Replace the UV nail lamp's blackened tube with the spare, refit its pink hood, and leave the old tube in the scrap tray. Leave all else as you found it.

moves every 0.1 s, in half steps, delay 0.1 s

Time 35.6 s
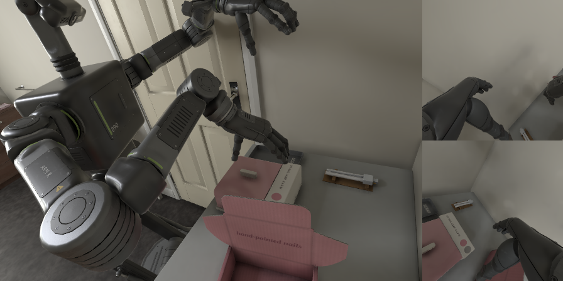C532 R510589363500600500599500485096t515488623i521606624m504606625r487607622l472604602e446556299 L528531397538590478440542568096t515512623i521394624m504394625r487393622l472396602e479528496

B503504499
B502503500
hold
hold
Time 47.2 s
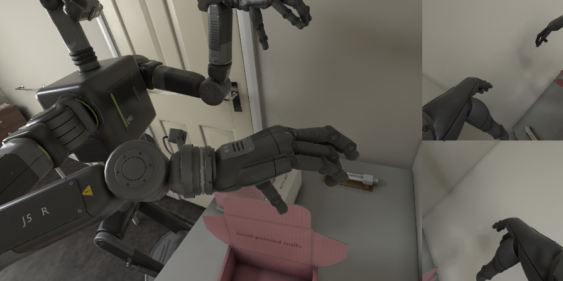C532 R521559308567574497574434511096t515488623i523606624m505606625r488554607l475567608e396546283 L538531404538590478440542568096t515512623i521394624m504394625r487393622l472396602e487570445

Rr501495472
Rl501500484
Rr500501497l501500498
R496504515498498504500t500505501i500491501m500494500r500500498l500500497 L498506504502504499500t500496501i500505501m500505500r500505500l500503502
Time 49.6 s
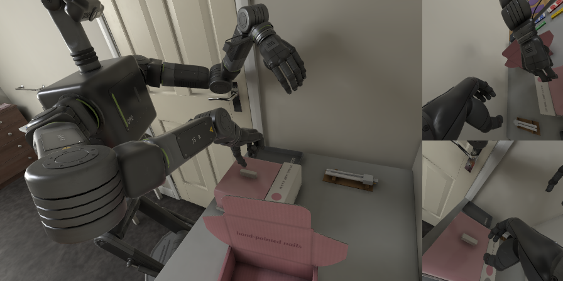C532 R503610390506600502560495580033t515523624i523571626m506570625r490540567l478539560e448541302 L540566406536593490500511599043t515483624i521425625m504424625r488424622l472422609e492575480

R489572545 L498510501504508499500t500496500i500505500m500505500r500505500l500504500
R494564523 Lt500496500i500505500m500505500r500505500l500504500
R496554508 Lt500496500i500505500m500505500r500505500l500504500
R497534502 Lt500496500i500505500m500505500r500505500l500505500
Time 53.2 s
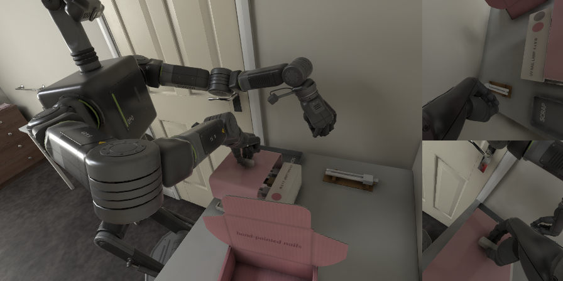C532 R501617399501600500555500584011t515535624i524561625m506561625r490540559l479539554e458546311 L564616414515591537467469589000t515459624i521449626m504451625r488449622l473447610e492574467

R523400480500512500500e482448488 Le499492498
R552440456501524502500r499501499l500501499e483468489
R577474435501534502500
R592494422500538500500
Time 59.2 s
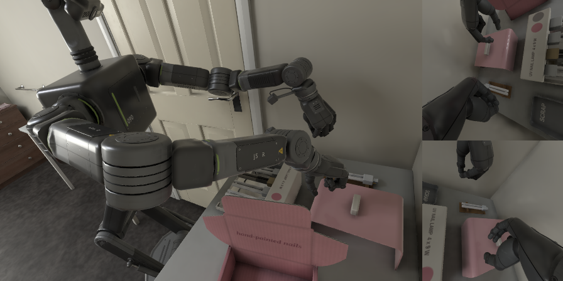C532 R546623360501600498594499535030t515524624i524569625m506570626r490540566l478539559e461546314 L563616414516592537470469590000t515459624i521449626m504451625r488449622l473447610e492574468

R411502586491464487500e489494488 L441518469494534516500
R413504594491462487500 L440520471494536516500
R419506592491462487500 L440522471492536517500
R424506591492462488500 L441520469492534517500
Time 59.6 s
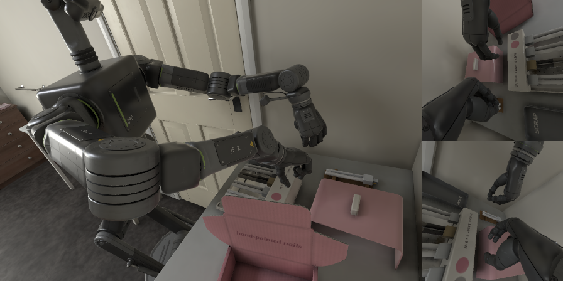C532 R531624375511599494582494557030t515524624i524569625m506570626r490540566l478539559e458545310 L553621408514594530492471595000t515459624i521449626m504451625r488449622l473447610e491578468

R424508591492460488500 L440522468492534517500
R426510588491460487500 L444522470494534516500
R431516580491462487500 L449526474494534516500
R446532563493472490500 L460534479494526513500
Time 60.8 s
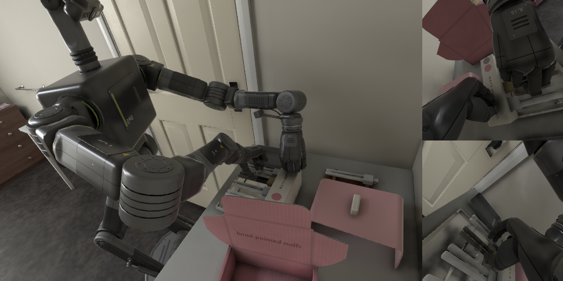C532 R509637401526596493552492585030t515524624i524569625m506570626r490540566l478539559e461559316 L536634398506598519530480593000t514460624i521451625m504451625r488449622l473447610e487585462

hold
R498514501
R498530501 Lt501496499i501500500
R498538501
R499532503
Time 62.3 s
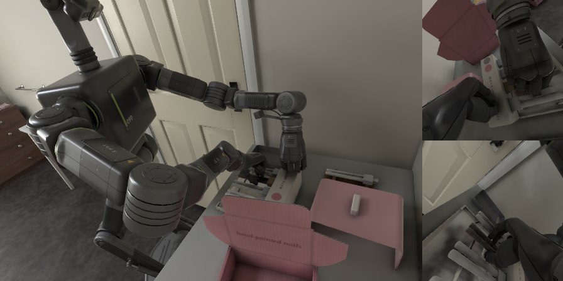C532 R509644401527596493552491585024t515527625i524566626m507565626r490540566l478539559e461565317 L536635397507598518530480593000t514462624i521453624m504452624r488449622l473447610e487585461

Rt504534485i498483494m499483491r500500497l501500497 L501530509
R495500503t506545477i497477491m499477488 Lt502488495i500500501m499500500
R491498508t506543478r500500497 L504528509t504470487i499508496m500504498
R484498513t506542478i496476491m497476489r500500497l501501498 Lt507456474i498516490m501508495
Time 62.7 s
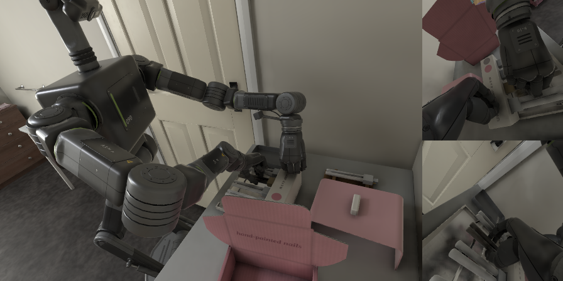C532 R509644401527596493553491585020t515530624i524565625m509565625r490540563l479539557e461565317 L535635397507598518530481593000t513463624i521456623m504454623r488449622l473447610e486585460

R478498517t506543477i496477491m495477489l501501498 L505528511t508456473i498516490
R479498516t505544476r500500497l500501498
R484498513 L504524509t509463476
R489500509r500501497l500500498 L504510509i498517490
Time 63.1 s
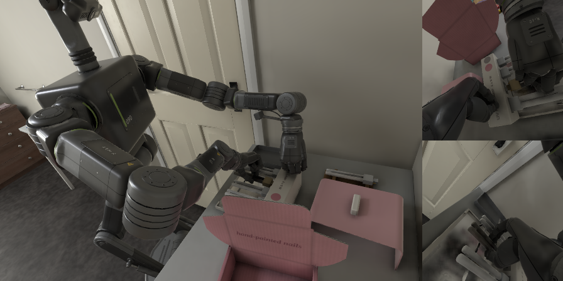C532 R506644404527596493552491585019t515530624i523564625m508564625r490540560l479540554e460567317 L536635397507598518530480593000t512454621i520456622m503453623r488449622l473447610e487584460

R493500507 L502498511
Rt506543477r500501498l500501498 L501494509
L500496507t509466478
Rr499501498 Lt509467478
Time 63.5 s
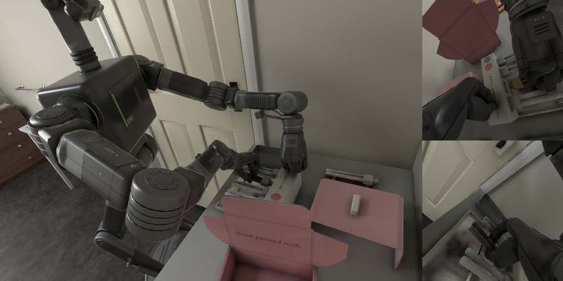C532 R505644404526596493552492585019t515530624i522565625m508564625r490541558l479541552e460568318 L537635398506598519530480593000t512451620i521455623m502452623r488449622l473447610e487584461

hold
hold
Rr500502499l500501499
Lt508470480i498516491m503509495
L499498503t506477486i499512494m502507497
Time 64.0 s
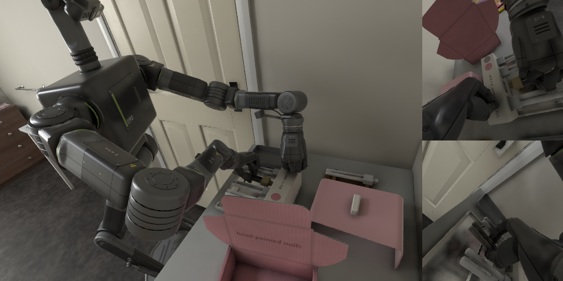C532 R504644405526596493552492585019t515530624i522565625m508564625r490542556l478542551e460568317 L536635398506598519530480593000t512451621i521455623m502452624r488449622l473447610e487585461

Lt504484491i500508497m501505498
L499498503t502491495i501504499m500503499
Lt501500499i502500501m501500501
Lt499508502i499494502m500498502
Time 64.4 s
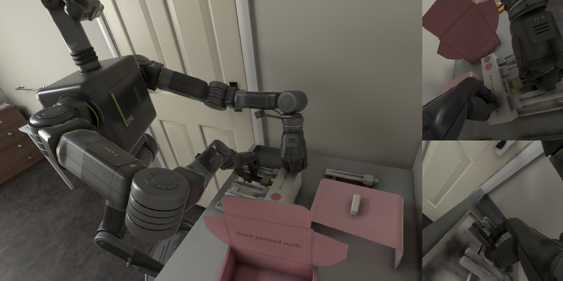C532 R504644405526596493552492585019t515530624i522565625m508564625r490543556l478542551e460568317 L537635398506598519530480593000t514450620i524456624m502451624r488449622l473447610e487584461

Lt499507501
R498488501t504537482i499481493m497481491 L498492501i501496501
R497472502t503532486i499484494m498484493 L498480501
R500450507t503528488i499486495m498486494e510464501 L508456497497498495500t499505501
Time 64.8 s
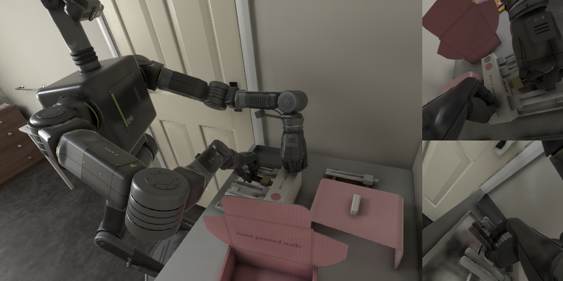C532 R504643405526596493552492585019t515530624i523565625m507564625r490543556l478542551e460567317 L537634398506598519530480593000t513454620i523454624m503451625r488449622l473447610e487584461

R503434515t503526490i499487496m500487495e516450506 L521434488489494483500i502495502
R519436536499500498500t503524491i499488496m499488495e530452528 L536416481481492474500
R538458564498500497500t502523492i499489497m500489496e544474559 L542406477476490468500t498504501i502494502
R556482588497500495500t502522493i499490497m499489496e553492583 L546404475475490466500
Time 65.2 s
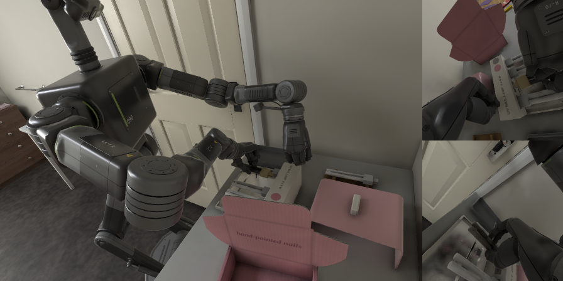C532 R506633407527596493552491585020t515529624i524565625m506564625r490543556l478542551e463560318 L541624396514598514526483595000t512455620i524452625m503450626r488449622l473447610e488582463

R568492602498498494500t502521493e553502602 L547400473474490464500t499498499i500501499m500501499
R569498603498498494500e546504606 L544402476475490466500t500490496i498506498m500503498
R569500603498500494500t502521493i498491497m500490496e539504609 L538400477475490466500t501485493i498508496m501505497
R565510598498500494500t502520494 L530396480482488466500t501489495i498504498m501504498
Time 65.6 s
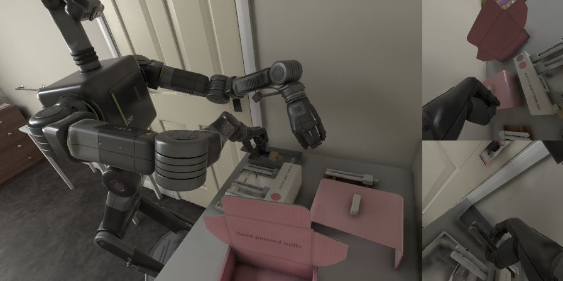C532 R518631424530595492551491585020t515529624i524565625m506564625r490543556l478542551e473559336 L550606390535594500517494598000t511456620i524453625m502449626r488449622l473447610e490580466

R561526592498500494500 L523390480495484467500t500499500i499499501m501502500
R546550570 L512384482512482471500t499505502i499495502m501501500
R529566543 L503380483521478474500
R512572518501500497500e485566532 L496376486527478475500i500498501
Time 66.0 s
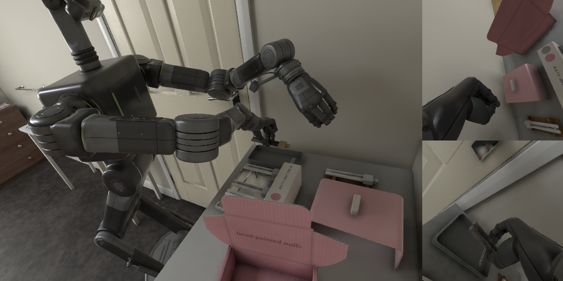C532 R530636442532594490551491585020t515529624i524565625m507564625r490543556l478542551e477563356 L556586387553585500507496600000t511454620i523453624m502448626r488449622l473447610e492574466

R502564503e480572513 L491376487527476475500
R496546498e482558502 L489382491528478477500
Re490532499 L490392492524480479500i500501500m500502499e499398467
L492420496518486483500t499501501e501414480
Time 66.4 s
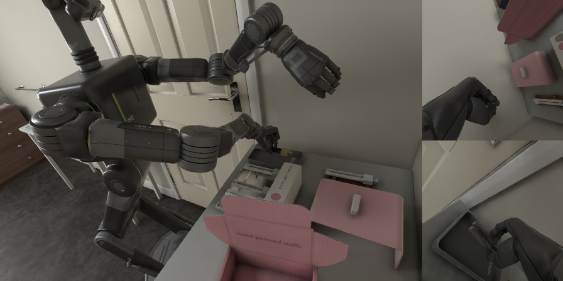C532 R531648444533594491551491585020t515529624i524565625m507564625r490543556l478542551e474574361 L556563385564573522490480597000t511457620i523450625m503449626r488449622l473447610e495557458

L496454501e501446494
L497486502503498498500
Lt499500500i499501500
hold
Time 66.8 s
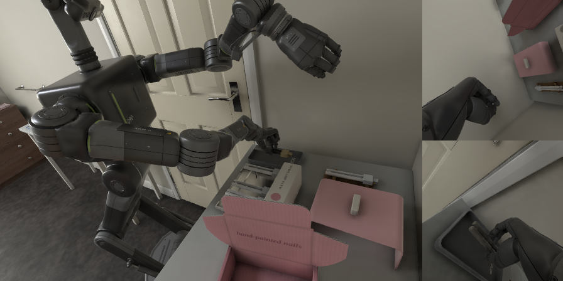C532 R531648444533594491551490585020t515529624i524565625m507564625r490543556l478542551e474576361 L556552385568566532482473595000t511457621i523451625m502449626r488449622l473447610e495546456

hold
R497498499
L496498498m501502499
L496498498
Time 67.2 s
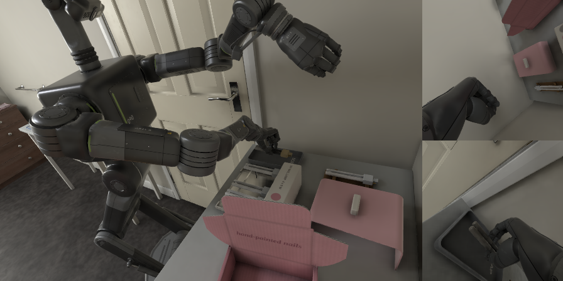C532 R531649444533594491551490585020t515529624i524565625m507564625r490543556l478542551e474576361 L556552385568566532482473595000t511457621i522452625m502449626r488449622l473447610e495546456

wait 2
L497498499i499501500
hold
R498500501
R498518501501498497500e489526502
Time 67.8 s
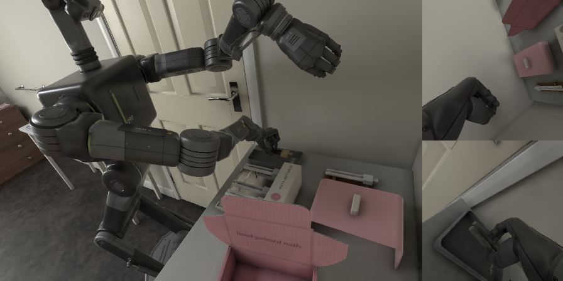C532 R531649444533594491551490585020t515529624i524565625m507564625r490543556l478542551e474576361 L556552385568566532482473595000t511457621i521452625m503449626r488449622l473447610e495546456

R497536499500498493500e478550503
R496546498500500493500e471564503
R497538499500500493500e472556504
R499522498e482536505
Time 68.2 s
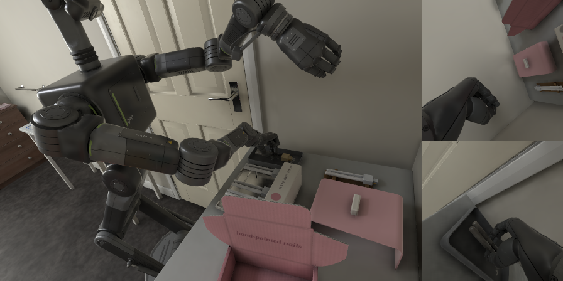C532 R531655444536593491550489586020t515529624i524565625m507564625r490543556l478542551e471583361 L556552385568566532482473595000t511457621i521452625m503449626r488449622l473447610e495546456

Re491516501
R499500498499500498500
hold
hold
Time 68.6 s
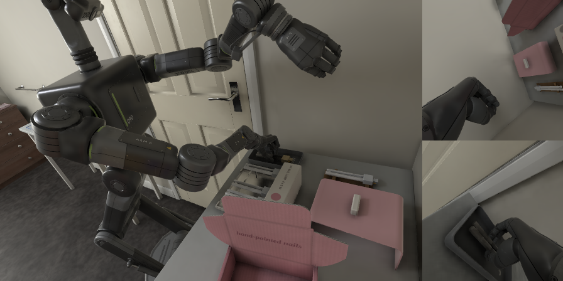C532 R531657444538592491550488586020t514529624i524565625m507564625r490543556l478542551e468588362 L556552385568566532482473595000t511457621i521452625m503449626r488449622l473447610e495546456

Rt503519494
Rt502510498i500495499m499495499
Rt500500501i500499500m500499500
R499498498t500499500i500501500m500501500e494510499 Lm500501499
R499496498t500498500i500501500m500501500e492514498
Rt500498499i500502499m500502499e492514498
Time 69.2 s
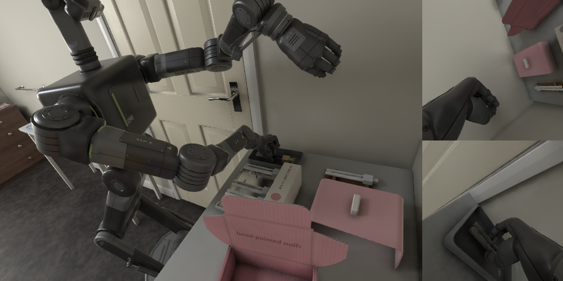C532 R531657444538592491550488586023t514528625i524566626m506565626r490543556l478542551e468588362 L556552385568566532482473595000t511457621i521452625m503449626r488449622l473447610e495546456

Rt500497500i500503500m500502500
R498484501t501492500i500508500m500509500r500498504l501498502
R498464501t501490500i500510500m500511500l500499502
R501442497r500498507l500499504
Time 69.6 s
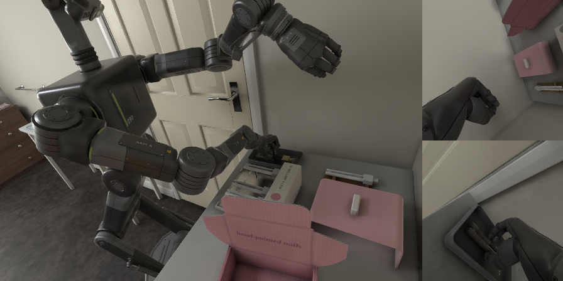C532 R531656444538592491550488586030t514524624i524570625m506569626r490543556l478542551e467590361 L556552385568566532482473595000t510457621i521452625m503449626r488449622l473447610e495546456

R506426491r500500504l500499503
R526424478m500501500r500500504l501497504
R552434458501502504500r500500502l501498503 Lm501502499
R573454440499504506500r500500502l501499504e525440483
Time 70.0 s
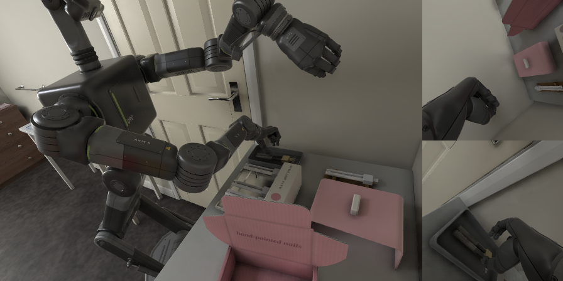C532 R533644442538592491550488586047t515516624i524578625m506578625r490541563l478540555e470584357 L556552385568566532482473595000t510457621i521452625m503449626r488449622l473447610e495546456

R581468434498504508500r500500502
R576478440499502506500 Lm500502499
R566482447499502506500r500499501
R545486463r500499501
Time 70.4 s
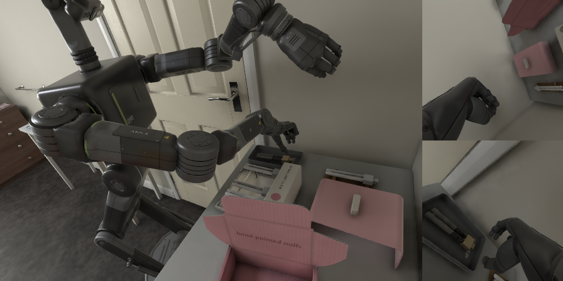C532 R547638431534594489552491585047t515516624i524578625m506578625r490541565l479539559e474574355 L556552385568566532482473595000t511457621i521452625m503449626r488449622l473447610e495546456

R521490481
hold
hold
hold
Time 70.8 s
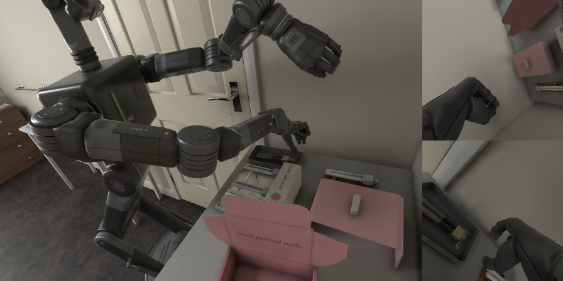C532 R553636426532594489552492585047t515516624i524578625m506578625r490540566l479539559e475571355 L556552385568566532482473595000t510457621i521452625m503449626r488449622l473447610e495546456

hold
hold
R496500501
hold
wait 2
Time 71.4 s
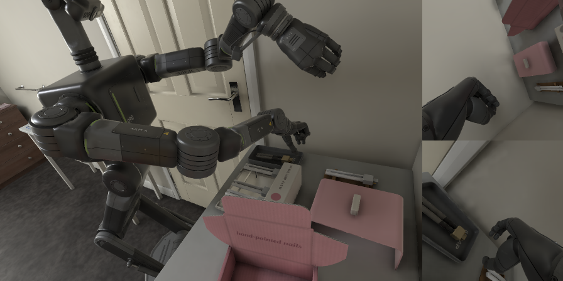C532 R553637426532594489553492585047t515516624i524578625m506578625r490540566l479539559e475572355 L556552385568566532482473595000t510457621i521452625m503449626r488449622l473447610e495546456

R506482491502500503500
R513466484504500507500
R519454478506500508500
R513460479506500508500
R509474484
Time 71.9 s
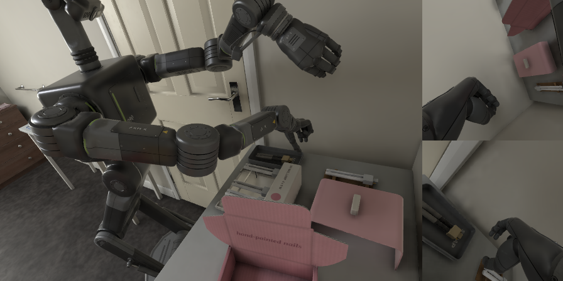C532 R555632424529595491553492585047t515516624i524578625m506578625r490540566l479539559e475569354 L556552385568566532482473595000t510457621i521452625m503449626r488449622l473447610e495546456

R503486493
R497496499501500502500
R497498502
hold
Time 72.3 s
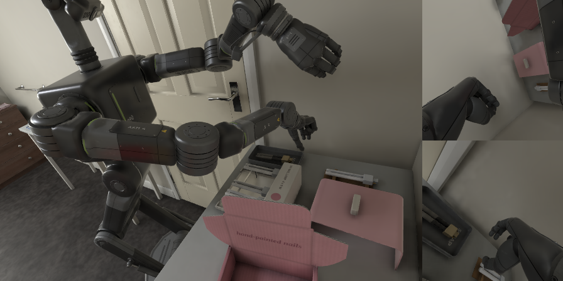C532 R557629422527596493553492584047t515516624i524578625m506578625r490540566l479539559e475568354 L556552385568566532482473595000t510457621i521452625m503449626r488449622l473447610e495546456

hold
R498498497 L496498498 B501500501
R493498490499502498500 L492498491 B502501503
R491498479499504498500 L487498480500502500500 B503503506
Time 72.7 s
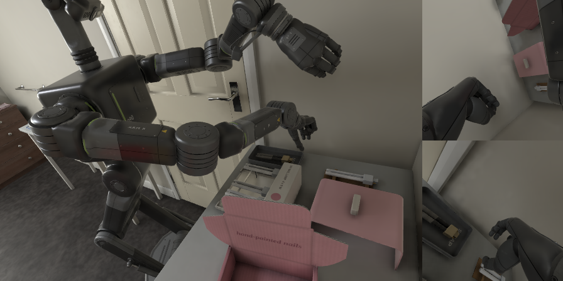C532 R557629422526596493553492584047t515516624i524578625m506578625r490540566l479539559e475568354 L556552385568566532482473595000t510457621i521452625m503449626r488449622l473447610e495546456

R487498470500506500500 L480498470500504500500 B504505510
R482498462500506500500e492494455 L474498464500506500500 B506506514
R477498455500506500500e491490446 L468498456500508500500 B508506517
R476498446500508500500 L466498448500508500500 B509507519
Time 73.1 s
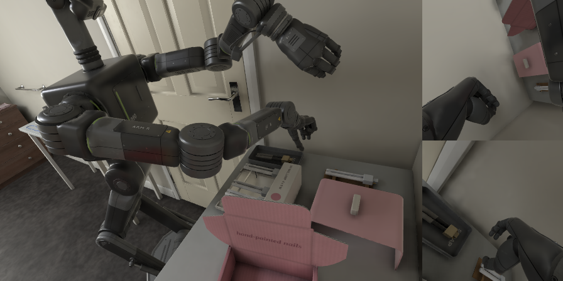C532 R557629422527596493553492584047t515516624i524578625m506578625r490540566l479539559e478568351 L555552385567566532482473594000t510457621i521452625m503449626r488449622l473447610e495545456

R476498439500508500500 L462498439500510500500 B509508520
R473496434500510500500 L458496437499510498500 B510509522
R469496432500510500500 L454496434499510498500 B511509523
R467498433500510500500 L455498436500510500500 B511510524
